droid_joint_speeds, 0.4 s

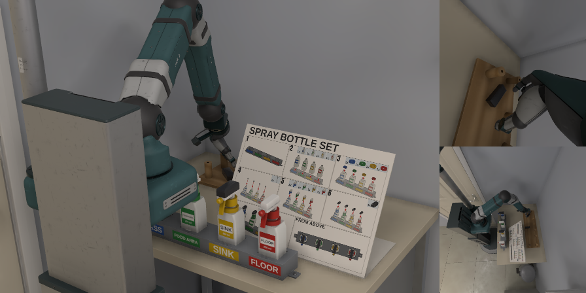R joints -17 51 104 -14 -43, 621 163 75, 26 -35 -90, 63 77 -11, 51, tips 15 2 124, 15 92 125, 6 44 74. Torso joints 743. Base. Camera -920 -945 889, 74 55 -38, 58 -81 -4

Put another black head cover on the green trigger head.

[-0.05, 0.10, 0.06, -0.46, -0.06, 0.47, 0.000, 0.000, 0.000, 0.000, 0.000, 0.000, 0.000, 0.000, 0.000, 0.000, 0.000, 0.000, 0.000]
